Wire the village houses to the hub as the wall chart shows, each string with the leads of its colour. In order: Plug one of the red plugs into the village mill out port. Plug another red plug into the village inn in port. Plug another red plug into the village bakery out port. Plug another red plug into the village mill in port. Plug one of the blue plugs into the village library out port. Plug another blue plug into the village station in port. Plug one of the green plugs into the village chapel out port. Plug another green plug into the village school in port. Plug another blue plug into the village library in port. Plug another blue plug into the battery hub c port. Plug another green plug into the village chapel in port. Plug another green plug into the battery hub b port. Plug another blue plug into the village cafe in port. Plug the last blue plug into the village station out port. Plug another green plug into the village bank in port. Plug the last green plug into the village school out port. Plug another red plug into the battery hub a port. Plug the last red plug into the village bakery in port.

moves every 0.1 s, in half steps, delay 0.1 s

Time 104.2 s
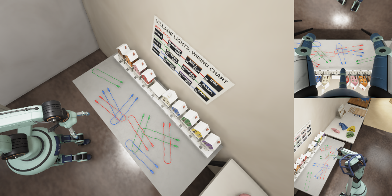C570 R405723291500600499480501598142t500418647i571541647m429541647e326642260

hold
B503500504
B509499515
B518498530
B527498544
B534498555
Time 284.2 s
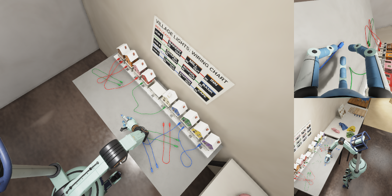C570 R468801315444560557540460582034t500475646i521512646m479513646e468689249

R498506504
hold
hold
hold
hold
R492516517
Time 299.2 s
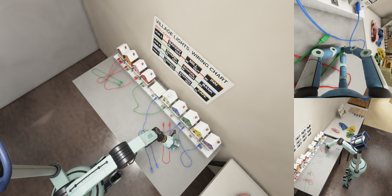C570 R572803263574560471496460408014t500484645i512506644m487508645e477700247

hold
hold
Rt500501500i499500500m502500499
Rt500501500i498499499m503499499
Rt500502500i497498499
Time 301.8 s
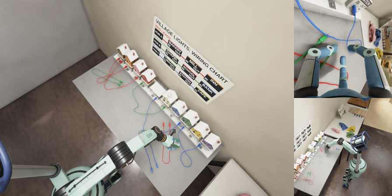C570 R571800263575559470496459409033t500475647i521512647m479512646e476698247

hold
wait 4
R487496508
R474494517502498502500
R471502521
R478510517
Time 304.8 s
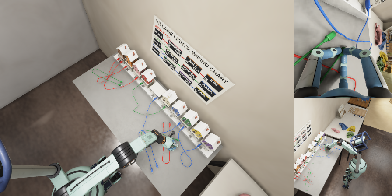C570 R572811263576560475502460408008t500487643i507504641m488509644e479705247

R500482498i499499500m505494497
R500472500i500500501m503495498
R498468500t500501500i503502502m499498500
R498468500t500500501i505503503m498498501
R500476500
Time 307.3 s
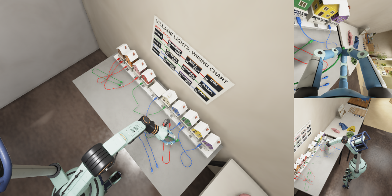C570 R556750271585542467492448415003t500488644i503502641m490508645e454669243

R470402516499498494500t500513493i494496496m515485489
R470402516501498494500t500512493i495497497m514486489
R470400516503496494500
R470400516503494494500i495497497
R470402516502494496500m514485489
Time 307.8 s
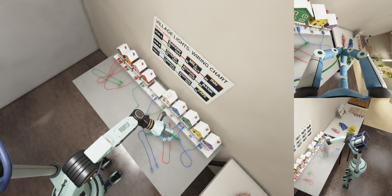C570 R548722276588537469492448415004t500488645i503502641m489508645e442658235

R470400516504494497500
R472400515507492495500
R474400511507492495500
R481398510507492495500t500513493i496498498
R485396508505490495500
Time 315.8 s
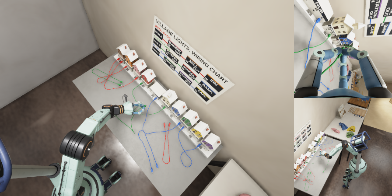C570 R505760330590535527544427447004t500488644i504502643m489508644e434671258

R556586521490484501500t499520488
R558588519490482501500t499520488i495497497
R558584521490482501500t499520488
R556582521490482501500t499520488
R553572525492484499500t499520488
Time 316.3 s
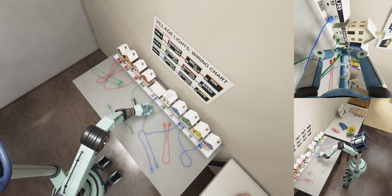C570 R521784335585539535551423462004t500488644i504502643m489508644e446688267

R551560526494486497500t499520488
R545544526499490496500t499520488
R536530523500492496500t499520488
R524514517502496496500t500518490i483490485m523485483
R514504514t500515492i486492488m520487486
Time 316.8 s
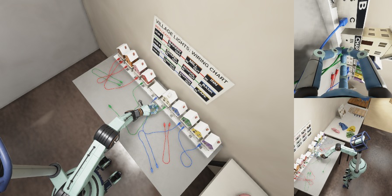C570 R533800341582539542553420470004t500488644i504502643m489508644e456705270

R507500509502500498500t500512494i491495492m515489490
R503500504
Rt500512494i492495494
hold
hold
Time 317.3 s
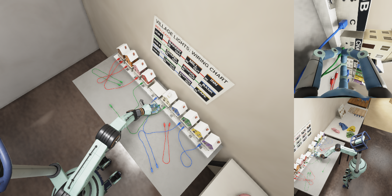C570 R535801343583537542552420469004t500488645i503502641m490509645e456708271

hold
hold
R507498507498502502500
R513496512496502503500
R511496509
R507498507
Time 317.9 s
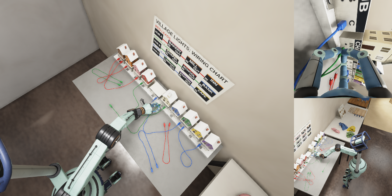C570 R537800345582539541552420470004t500488645i503501641m490509645e457708271

R507500507
R507500507
R507502505
R507502505
R509502505t500514492i489494492m518487487
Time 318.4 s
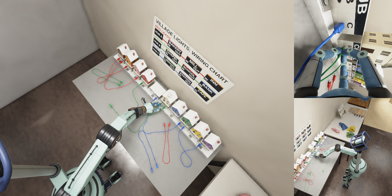C570 R538800346582539541553420471004t500488645i503502641m490509645e457709271

R511502507t500517491i487493490m521486485
R513504508t500518489i485491488m523485483
R515504508
R517504510
R517504510t500518490i486492489
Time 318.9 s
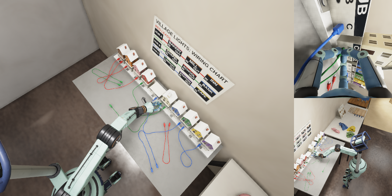C570 R539800347582539541553420471003t500488644i502501640m489508645e457711271

R515504508
R513504508
hold
hold
R511504505t500515492i488493492m520486486
R510504503t500504497i500500499m509493494
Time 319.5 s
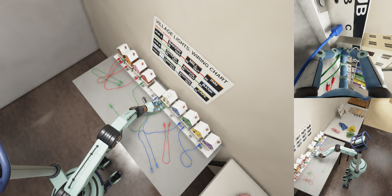C570 R540800348582539541553420471003t500488644i502501640m489508645e458712271

R508504503t500492501i514508505m495501500
R506504501t500487502i519511507m489504502
R502496500t500486503i520512507m488505503
R497486496t500491502i511507503m490504502
R493472493500500500500t500497501i507504502m496502501
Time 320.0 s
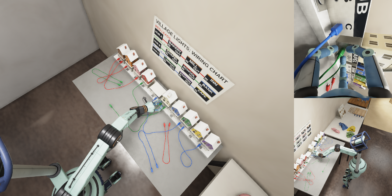C570 R541800348582539541553420471029t500475646i517510645m480512646e458711271

R493464491t500501500i505503502m499500500
R491462489i502501501m501500500
R485462488500498500500i500499500
R473470489502490502500i499499500
R463478489501484506500
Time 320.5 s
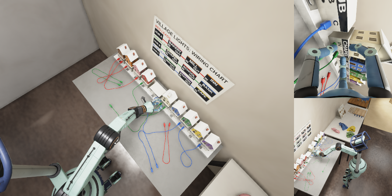C570 R537790345581539543553420471035t500475647i523513647m478513647e456702268

R449488490503476508500
R437498490503470508500
R433502490503466510500
R433502492502464512500
R431502491502464512500
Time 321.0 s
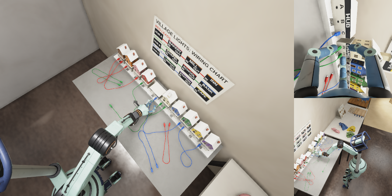C570 R521788343564544562565426485034t500475647i522512647m478513647e454689262

R431504491503464510500
R431506491501464512500
R431508491499464512500
R433508492499464512500
R432510494499464512500
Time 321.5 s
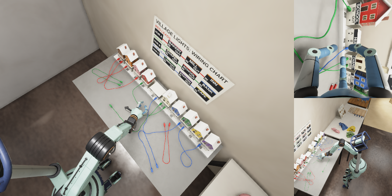C570 R501789341536549579574433507034t500475647i522512647m478513647e454682257

R432510494499464512500
R432510494497464512500
R434510494497464512500
R434510494497464512500
R432510494495464511500
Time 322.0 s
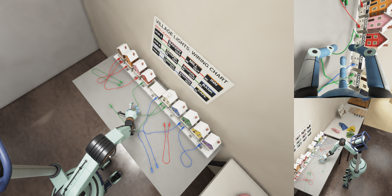C570 R482792339504553584574442533034t500475647i522512647m478513647e455680254

R432510496495464509500
R432510496495464509500
R432510496493464509500
R432510496493464509500
R430510495493464509500
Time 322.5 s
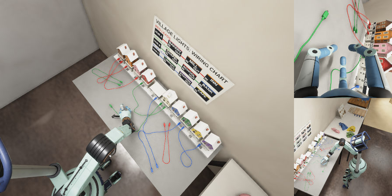C570 R463794337473557578564450559034t500475647i522512647m478513647e455681255

R432510498491464509500
R434512500491466507500
R441520503493472505500
R451524508494478503500
R469522510496488501500
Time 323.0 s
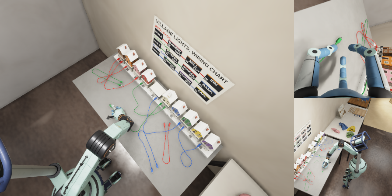C570 R444799336449560562546459578034t500475647i522512647m478513647e454684259

R483518508500494502500
R493512505
R496508503500500500500
R498504504
hold
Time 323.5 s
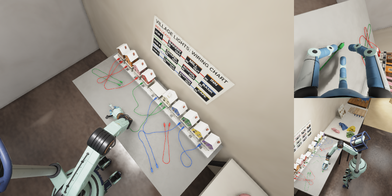C570 R441802337446560559543460581034t500475647i522512647m478513647e453688263

hold
R500500500
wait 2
R494516517
R488530535500502500500
R484534534
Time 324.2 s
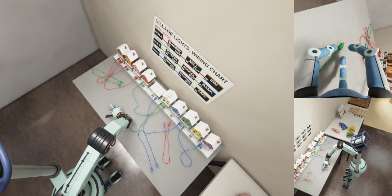C570 R440805340446560559544460581034t500475647i522512647m478513647e453690264

R483526524t500501500i498499499m501499500
R486520514t500505498i494497497m505497498
R493516509t500504500i496498500m504497500
R498512504t500501500i496498499m503498499
R500512502t500502500i494497498m505496498
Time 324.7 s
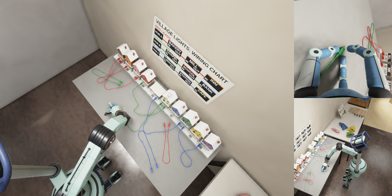C570 R436810345446560559544460580024t500482645i518510646m483511646e451696269

Rt500505499i489494495m509493496
R500512502t500504499m508494496
Rt500502500
R502506502t500501500i497498499m505495498
R502500502
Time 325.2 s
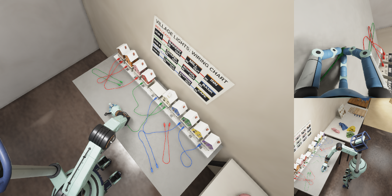C570 R436811345446560559544460580008t500487643i507504642m488509644e451697269

R502494502t500502500i499499500m505494498
R500482500i499499500
R500470498t500502500i502501502m501496499
R500466498t500500501i505503503m497498501
R500470500
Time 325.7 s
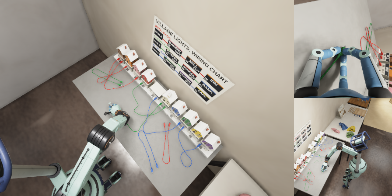C570 R436807345447560559544460580009t500485645i507504642m489508644e450694268

R500476502t500502499i502501501m499498500
R500484500t500503499m502498499
hold
hold
R500500500
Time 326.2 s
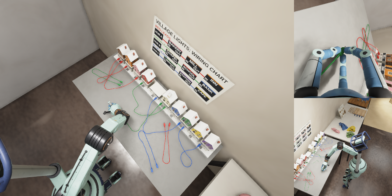C570 R436802345447560559544460580012t500485645i510506644m487508645e449690266

hold
R502498500t500503499i498499500m504497498
R508488501502506500500t500506497i494497497m508495496
R518476502504514499500t500508497i492496496m510493495
R530458502506522497500t500508496i493496496
R540442505509530495500m508492495
R544436505509534493500t500510495i495497497m511490493
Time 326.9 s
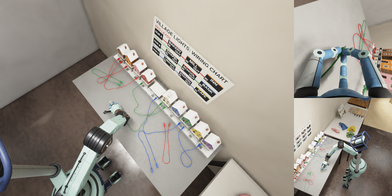C570 R440797346453559566551457574006t500487645i505503641m489509645e449685263

R544434505509534493500t500512494i493496496m514488491
R543436507507534491500t500513493i492495495m515487489
R545436508507536491500
R547442508507536491500t500514493i492495495m516486489
R555450509507536491500t500516491i490494493m518485486
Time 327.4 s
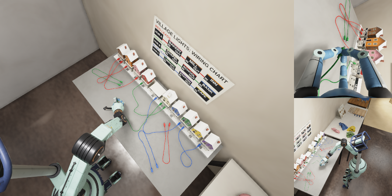C570 R453779348482555581568448551004t500488645i503502641m489508645e443671254

R563468512507536491500t500518489i488493491m521483483
R569484513505536489500t500519488i487492490m522482482
R577494516505536489500
R579500516505538489500t500518489
R577504516503538488500
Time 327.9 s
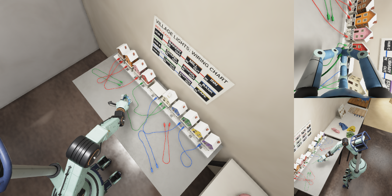C570 R472771352514551585576439524003t500488644i503502641m489508645e441668252

R575508515501536488500
R571522515501536488500i488493491
R563538514501538488500
R557552513500538486500
R551562512500536486500i489493492m521481482
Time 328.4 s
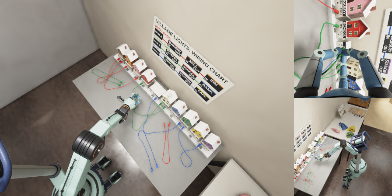C570 R493775355547546576572431497003t500488644i503502641m489508645e442676259

R549566512499536488500
R549568512498538488500
R549566512496536487500
R549562514498534488500
R546550520497526492500t500518490i485491488m523485483
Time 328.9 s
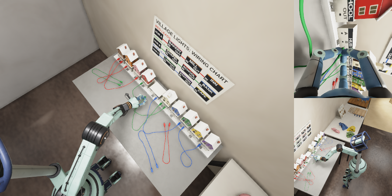C570 R507792358574540554560423476003t500488644i503502641m489508645e443697274

R543538524497518494500
R534520522
R520508517
R511502509t500516491i487492490m521485485
R505502505t500512494i492495494m516488490
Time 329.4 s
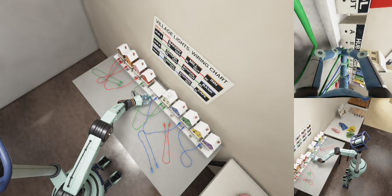C570 R517800363582538543552420470003t500488645i502502641m490509645e445713279

hold
Rm516488489
Ri491494494m517488489
hold
hold
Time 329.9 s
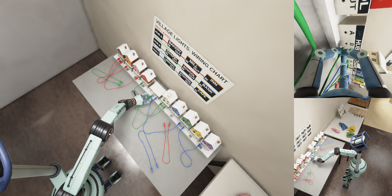C570 R518800363582537543552420470003t500488645i503502641m490509645e445714279

R505498505500502500500
R509498509498504502500
R511498509
R509498507
R507500507
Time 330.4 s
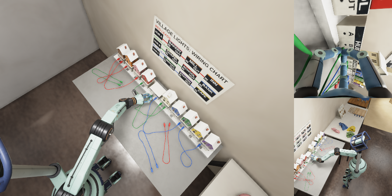C570 R520800365583538541552420470003t500488645i503502642m490509645e445716279

R507500507
R507500505
R507502505
R509504505t500516491i488493491m520486486
R511504507t500518490i486492489m522485484
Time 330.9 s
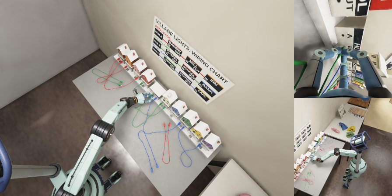C570 R521800366583538541552420470003t500488645i503502641m490509646e446718280

R511502507t500520488i484491487m524484481
R513504508
R515504510t500519489
R517504510
R517506510
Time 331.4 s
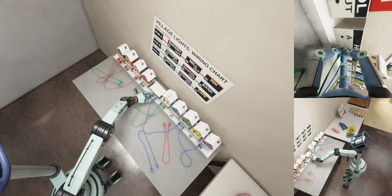C570 R522800367583538541552420470002t500488645i502502640m489508645e446719280

hold
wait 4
Rt500516491i488492491m522485485
R510506503t500505496i500499499m509492493
R506506501t500492501i514508505m495501500
R504504500t500487502i519511506m489504501
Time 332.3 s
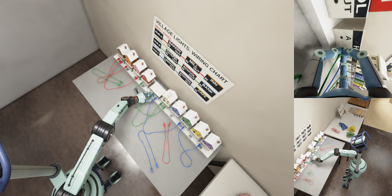C570 R523800368583538541552420470004t500487645i503502641m489509645e446720280

R500496498t500486502i521512506m488504502
R495486495i512507503m489504502
R491472493t500497500m496502500
R489466489t500501500
R488464484500502500500i500499500m501500500
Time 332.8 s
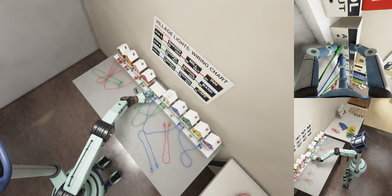C570 R522796367583538541552420470037t500473646i522513647m477513646e446716279

R489464478500506500500i499499500
R494474463501514504500
R498484447503522506500
R502492434503530506500
R505496428503536506500
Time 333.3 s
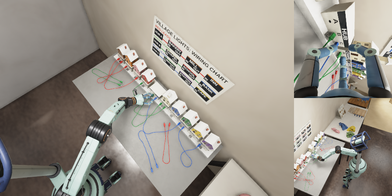C570 R520789356586540532550422462034t500475646i522512647m478513647e444705277

R505498424505538507500
R506500422507538507500
R507498424507536507500
R508498422507538507500
R508502422507538505500
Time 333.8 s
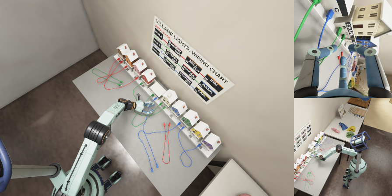C570 R522789335589545505539428442034t500475646i522512647m478513647e444699274

R507504424507538505500
R508506422507538505500
R508508422507538505500
R510508423508538503500
R510508423508538503500
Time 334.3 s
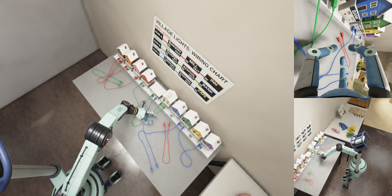C570 R524790313584549479519435427034t500475646i522512647m478513647e446696271

R508508422508536501500
R507508424510536501500
R507508424510538501500
R510508423508538501500
R509508425508536499500
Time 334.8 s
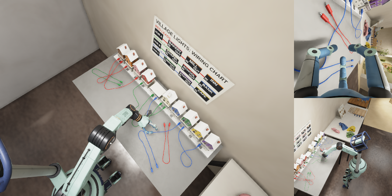C570 R526792291572553456493442419034t500475646i522512647m478513647e451694267

R509508425508536499500
R508508422508536499500
R508506422508536497500
R510506423508536497500
R510508423508536497500
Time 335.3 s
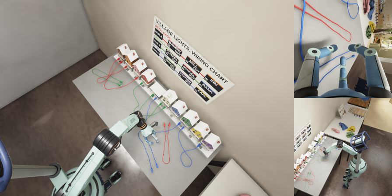C570 R528794270556556439465449421034t500475646i522512647m478513647e458693262

R509508425509536495500
R509508425507536495500
R510508423507536495500
R509510425507534495500
R509516431505528495500
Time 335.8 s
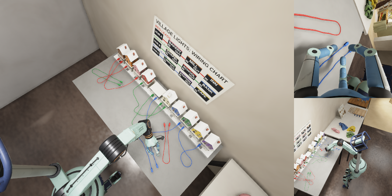C570 R530796248536559428438457434034t500475646i522512647m478513647e466693254

R509524441502522496500
R507524461502512498500
R504516480
R503512490500502500500
R503510494
